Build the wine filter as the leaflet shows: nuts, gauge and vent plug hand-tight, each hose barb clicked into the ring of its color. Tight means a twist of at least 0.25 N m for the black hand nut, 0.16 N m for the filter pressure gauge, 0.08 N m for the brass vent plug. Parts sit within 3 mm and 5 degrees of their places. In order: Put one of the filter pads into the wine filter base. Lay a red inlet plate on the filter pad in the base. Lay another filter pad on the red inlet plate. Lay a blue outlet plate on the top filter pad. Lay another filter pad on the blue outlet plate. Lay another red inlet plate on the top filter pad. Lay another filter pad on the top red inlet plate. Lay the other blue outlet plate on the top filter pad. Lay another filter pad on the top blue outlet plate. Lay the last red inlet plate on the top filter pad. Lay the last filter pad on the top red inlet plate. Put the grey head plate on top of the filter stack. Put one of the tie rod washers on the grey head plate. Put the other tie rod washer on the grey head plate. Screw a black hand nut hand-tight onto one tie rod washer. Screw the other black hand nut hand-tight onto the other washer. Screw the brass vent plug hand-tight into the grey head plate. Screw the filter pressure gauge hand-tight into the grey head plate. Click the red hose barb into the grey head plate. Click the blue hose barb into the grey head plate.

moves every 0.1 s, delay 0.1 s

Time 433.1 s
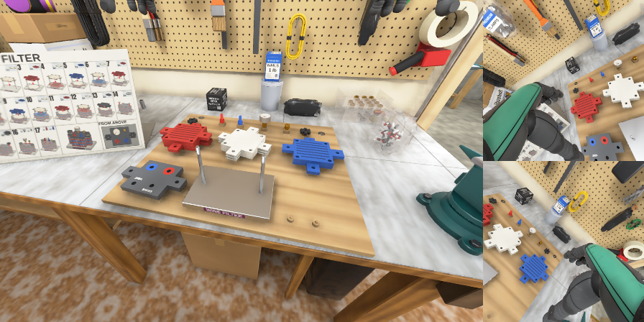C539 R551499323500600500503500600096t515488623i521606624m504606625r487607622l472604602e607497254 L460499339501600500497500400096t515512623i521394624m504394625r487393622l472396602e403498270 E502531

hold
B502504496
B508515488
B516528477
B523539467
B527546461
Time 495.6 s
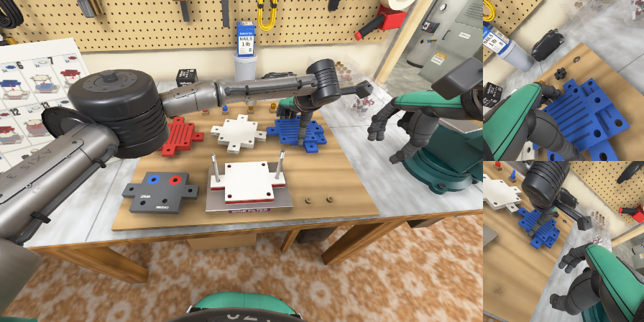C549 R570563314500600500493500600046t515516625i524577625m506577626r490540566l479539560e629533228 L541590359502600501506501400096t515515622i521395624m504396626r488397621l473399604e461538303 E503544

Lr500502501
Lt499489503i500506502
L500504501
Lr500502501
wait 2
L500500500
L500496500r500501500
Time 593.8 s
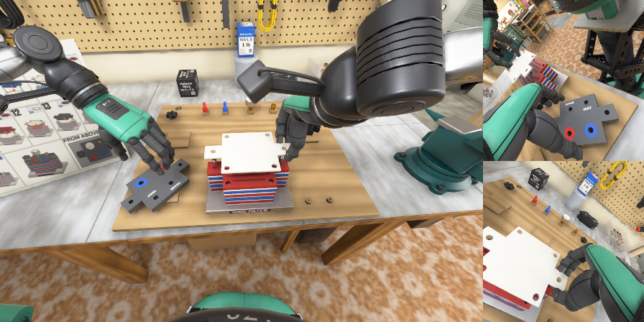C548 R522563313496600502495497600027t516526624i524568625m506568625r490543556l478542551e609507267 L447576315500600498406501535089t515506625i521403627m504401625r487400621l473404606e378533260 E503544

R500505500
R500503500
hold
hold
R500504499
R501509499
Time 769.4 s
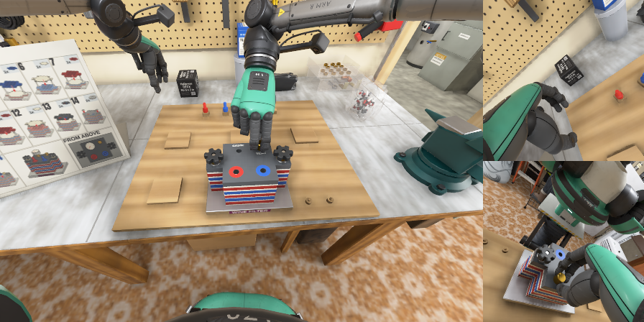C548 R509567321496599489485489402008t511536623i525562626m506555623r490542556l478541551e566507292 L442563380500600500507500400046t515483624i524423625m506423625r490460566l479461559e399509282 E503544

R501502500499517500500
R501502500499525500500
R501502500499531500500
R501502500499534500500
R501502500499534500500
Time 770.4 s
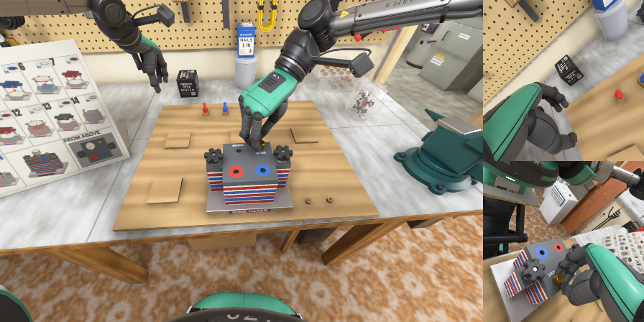C548 R509567321490599495421489440000t506543621i525559625m506553622r490542556l478542551e586502283 L442563380500600500507500400046t515483624i524423625m506423625r490460566l479461559e399509282 E503544

hold
R501502501500502500500e499496498
R502502501500510500500e506496494
R502502501500519499500t511519493e518501490
R502502501500523500500t511518493i497487495m500493497
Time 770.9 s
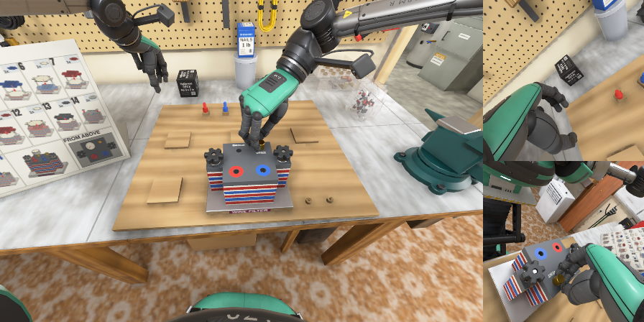C548 R509567321489599495417488446000t506543621i524559625m506553623r490543556l478542551e588500282 L442563380500600500507500400046t515483624i524423625m506423625r490460566l479461559e399508282 E503544

R503502501500523500500t511517494
R502502501499516500500t511515495i497489496m500494497
Rt510510497i498490497m499496498
Rt510508498i498492498m499497499
R502502501t509506499i498493498m500498500
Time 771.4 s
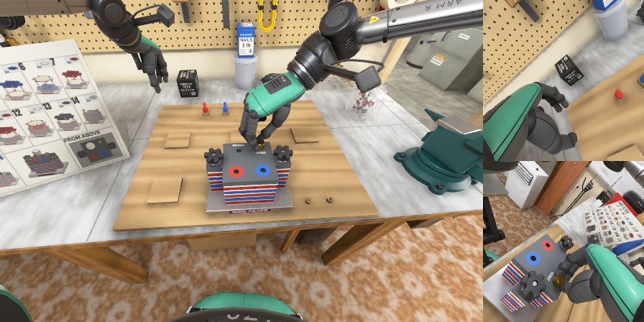C548 R509567321488599498405488472000t506544621i524558625m506553623r490543556l478542551e595499277 L442563380500600500507500400046t515483624i524423625m506423625r490460566l479461559e399509282 E503544

Rt508504499i498494498m500499500
Rt506502500i498495499m500499500
Rt502501500i500498499m500499499
Rt499500500i501500500m500499499
Rt500499500i500501500m500500499
Rt500498500i500501500m500500499
Rt501497500i500502500m500501499
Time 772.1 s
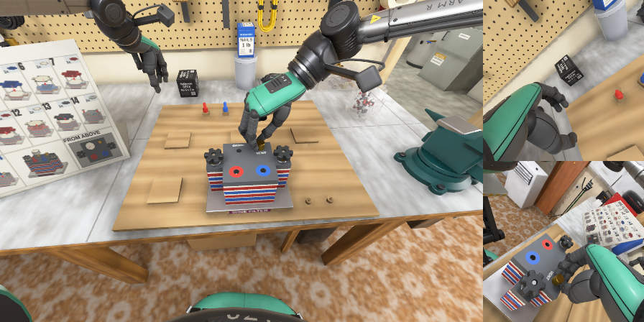C548 R509567322488599499405488472000t506543622i525560626m506555624r490543556l478542551e595499276 L442563380500600500507500400046t515483624i524423625m506423625r490460566l479461559e399509282 E503544

Rt502493501i500505500m500504500r500500501l500500501
Rt506486502i500508500m500508501r500497503l500499504
Rt509484503i499508499m500508501r500498506l500499503
Rt511482503i498504499r500500504l501498505
Rt511484503i499499500r500500503l500500503
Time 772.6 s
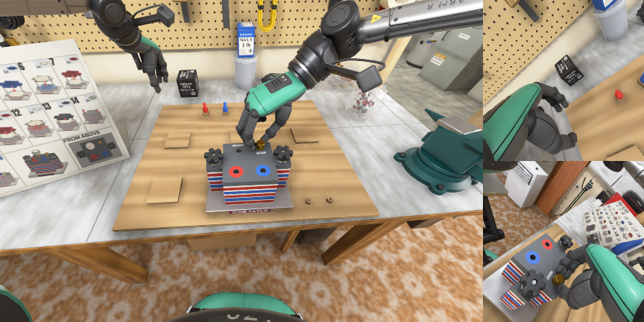C548 R509567322488599499405489472016t510535622i525568625m506564625r490541561l478540554e595499276 L442563380500600500507500400046t515483624i524423625m506423625r490460566l479461559e399509282 E503544

R501503499499501500500t509485503i500497501r500500502l500500502
Rt507487502m500501500r500500502l501500502
Rt505489502r500500502l501500502
Rr500500502
R501504500499496500500t502491502r500500502l500500501
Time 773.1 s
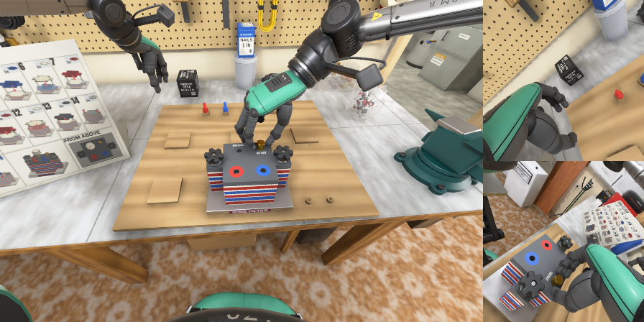C548 R509567322489599499405489472024t518526623i524566626m506566625r490541564l478540558e595499276 L442563380500600500507500400046t515483624i524423625m506423625r490460566l479461559e399509282 E503544

R502502500499491500500l500499501
R502500501498483500500t500493502r500499501
R501497502498476500500t498494502
R499493502499467500500t496502501
R499490501499460500500t496508499l501500500
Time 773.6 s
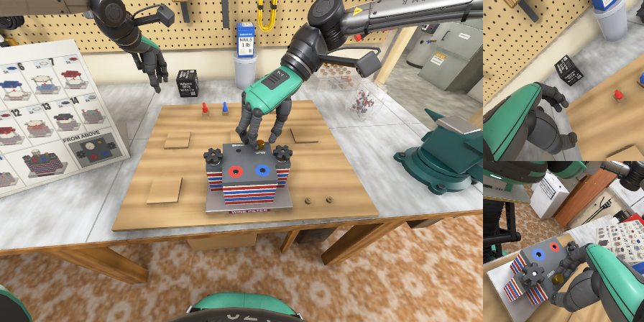C548 R510566322490599495417489445032t519519626i524566626m506566625r490540566l478539560e590502281 L442563380500600500507500400046t515483624i524423625m506423625r490460566l479461559e399508282 E503544

R499493500499454500500t497508498
R499497500499450500500t499506499e450509521
R498499500499448499500
R498499500500448499500
R498500500500450499500e453497503
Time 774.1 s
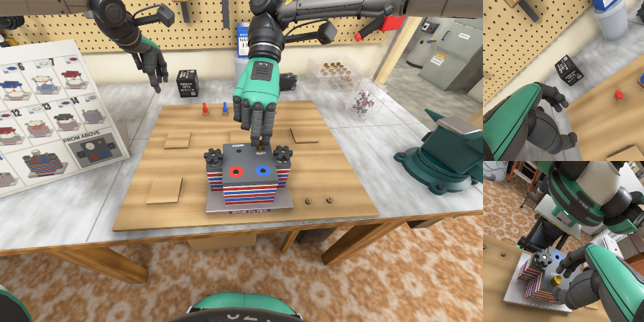C548 R510563322497599489491489401023t515528625i524566626m506566625r490540566l479539560e568507292 L442563380500600500507500400046t515483624i524423625m506423625r490460566l479461559e399508282 E503544

R499499500500452499500e446475490
R499498500500451499500e448467481
R500498499500450499500
R500499498500448499500
R500500499500448500500e506494497
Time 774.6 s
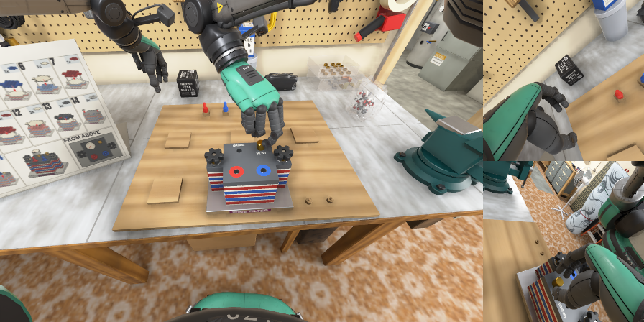C548 R510563322507599490574488433022t515528625i524566626m506566625r490540566l479539560e546499288 L442563380500600500507500400046t515483624i524423625m506423625r490460566l479461559e400509282 E503544

R500499500501450500500e516499502
R500499500501454500500
R499499499501460500500
R499499498500467500500e511485491
R499499499500476500500
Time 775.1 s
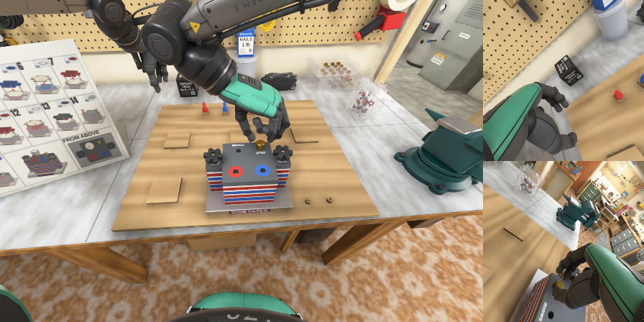C548 R509563321511599499599489511022t515528625i524566626m506566625r490540566l479539560e551494286 L442563380500600500507500400046t515483624i524423625m506423625r490460566l479461559e399508282 E503544

R500499499500483500500
R501495500500491500500
R502488502500497500500
R509488510500494500500 L501494500
R520492520500488501500 L503486500t500502500i500499500m500498500
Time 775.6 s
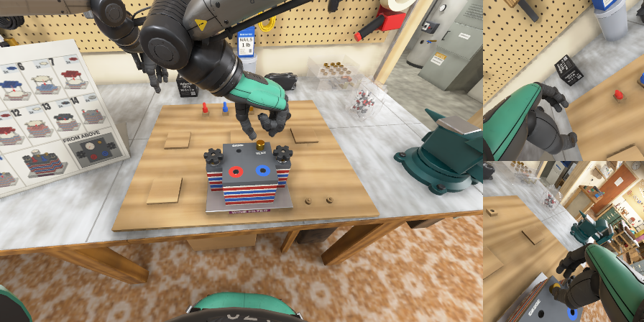C548 R510560322511599501594489533022t515528625i524566626m506566625r490540566l479539560e555490284 L442563380500600500507500400046t515483624i524423625m506423625r490460566l479461559e399509282 E503544

R530498529499483502500 L516489503t500505500i500495500m500495500
R536502535499480502500 L533499506
R538504538499478502500 L545508509e528495518
R538504539500477502500 L551511511501500500500e534495520
R537503539500478502500 L553512511502500500500
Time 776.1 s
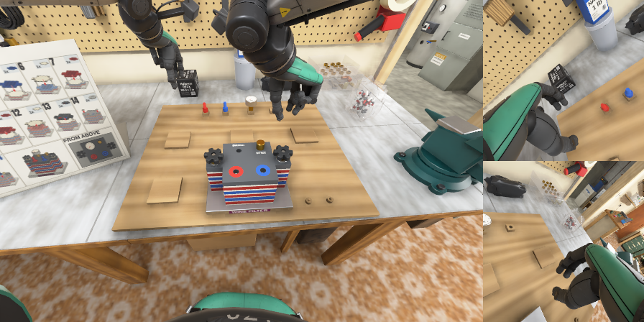C548 R527560340507600503577493563022t515528625i524566626m506566625r490540566l479539560e573491282 L457562383500600500506500400055t515488624i524418625m506418625r490460566l479461559e407506287 E503544

R537503538500478502500 L553512510
R537503538500478502500e534513490 L552512510501500500500
R537504538499478501500 L553512510
R537503539499478501500 L553513510502500500500e546509515
R538504539499478501500 L553513511e548514513
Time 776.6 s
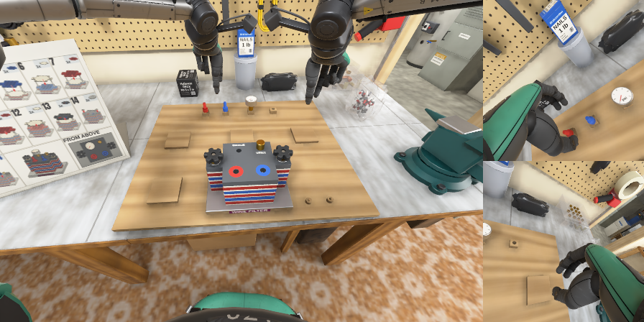C548 R546561361504600502545496589022t515528625i524566626m506566625r490540566l479539560e592498277 L486569388500600501506501400055t515488624i524418625m506418625r490460566l479461559e428509298 E503544

R537504539499478502500 L550511510e545523512
R537503539499478502500 L546511509501500500500e544523507
R535502537500479501500 L533511507
R531502533500481501500 L519512504
R524502526500486501500 L507509501
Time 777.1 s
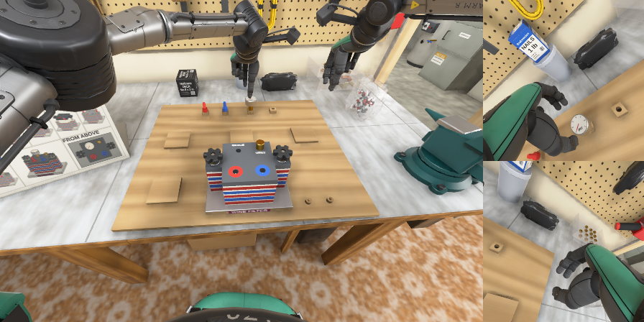C549 R565563381501600500507500600022t515528625i524566626m506566625r490540566l479539560e599509278 L508576393500600502507502400055t515488624i524418625m506418625r490460566l479461559e452519302 E503544

R516501519500490501500
R509500510500494501500 L499500500501500500500
hold
R500499500501500500500
hold
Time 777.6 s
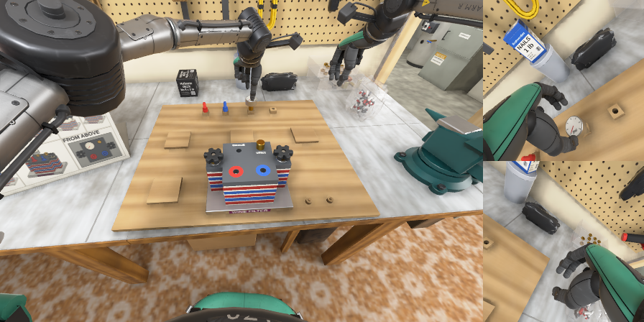C548 R572564387500600499493501600022t515528625i524566626m506566625r490540566l479539560e598515282 L510577393500600503507503400055t515488624i524418625m506418625r490460566l479461559e454520303 E503544

hold
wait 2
R500499501 L499500500
hold
hold
L500504497
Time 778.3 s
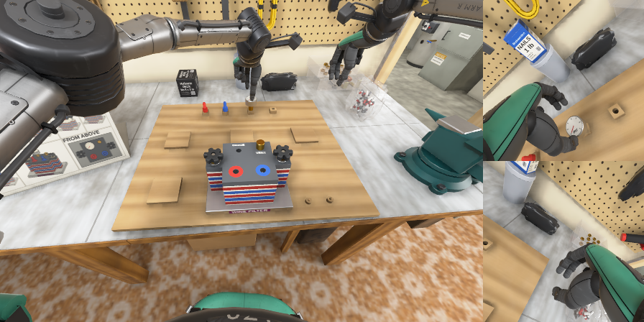C548 R572563388500600500494500600022t515528625i524566626m506566625r490540566l479539560e598515282 L509577393500600503507503400055t515488624i524418625m506418625r490460566l479461559e454520303 E503544

L500509494
L500511495
L500512497
L500512499
L501511500
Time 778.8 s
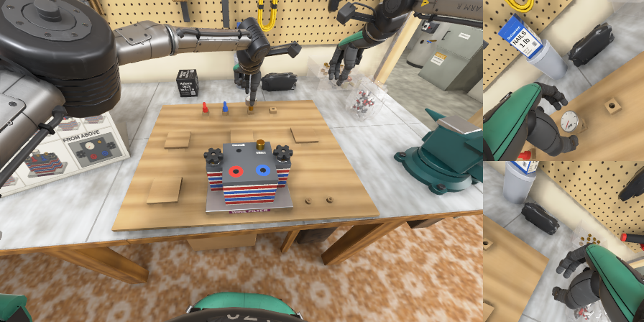C548 R572563388500600500494500600022t515528625i524566626m506566625r490540566l479539560e598515282 L509582391500600503507503400055t515488624i524418625m506418625r490460566l479461559e453521303 E503544

L501506500
hold
hold
Lt500496500i500503500m500503500
Lt500490500i500509500m500508500
Lt500488500i500512500m500512500
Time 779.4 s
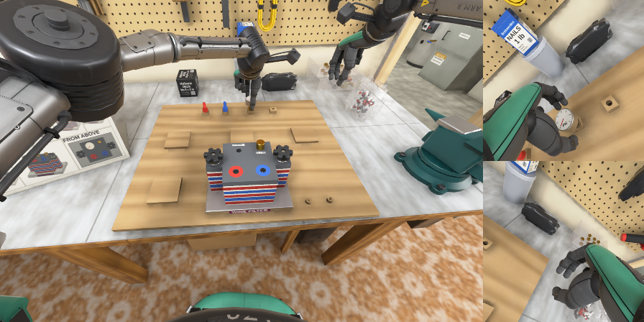C548 R572563388500600500494500600022t515528625i524566626m506566625r490540566l479539560e598515282 L510585391500600503507503400054t515487624i524419625m506419625r490460566l479461559e453523303 E503544

Lt500497500i500501500m500501500
Lt501489498i499504499m500504499r500500498l500500499
Lt501480495i499508498m500507497r500500497l500500497
Lt502473492i499514497m500513496r500500497l501500497
Lr500500497
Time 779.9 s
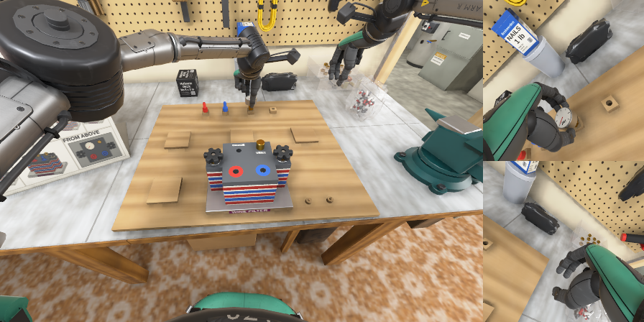C548 R572563388500600500494500600022t515528625i524566626m506566625r490540566l479539560e598515282 L510585391500600503507503400034t515476624i524427625m506427625r490460564l479461558e453523303 E503544

Lt502475492i498514497m500513496r500500497l501499498
Lr500500497l500500498
L499500500t503475492r500500497l500500498
Lt503474492m500512497r500500497l500500498
hold
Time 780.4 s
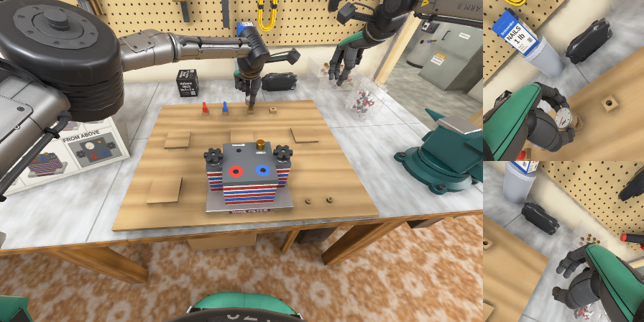C548 R572563388500600500494500600022t515528625i524566626m506566625r490540566l479539560e598515282 L510585391500600503507503400032t515475624i524428625m506428624r490460560l479461554e453523303 E503544

Lr500499498l500499498
L500500500
hold
Lr499499499l500499499
L500499500
L500495500
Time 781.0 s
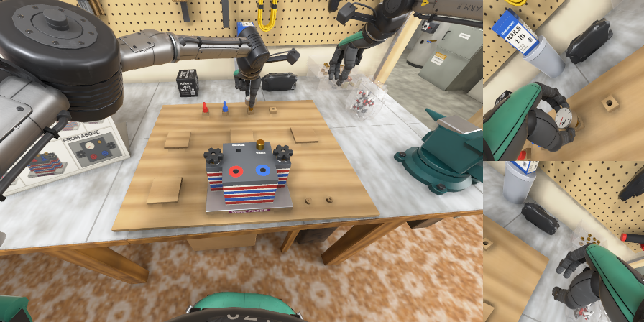C548 R572563388500600500494500600022t515528625i524566626m506566625r490540566l479539560e598515282 L509585391500600503507503400032t515475624i524428625m506428625r490459557l478459551e453523303 E503544

L500491500r500499499l500499500
L500488500
L500486500
L500480500
L500475499
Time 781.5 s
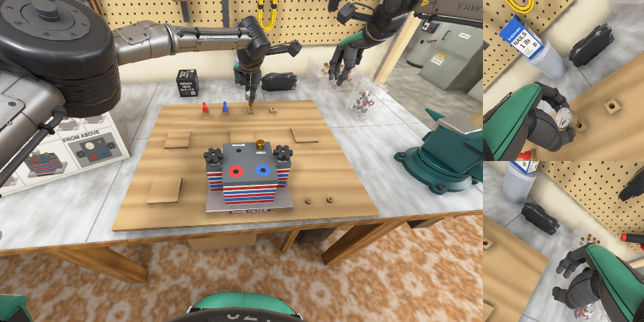C548 R572563388500600500494500600022t515528625i524566626m506566625r490540566l479539560e598515282 L509580391500600503507503400032t515475624i524428625m506428625r490458556l478458551e452521303 E503544

L500476499e500488498
L500480499e501490497
L500488500e501495498
L500496500e500499499
Le500500500
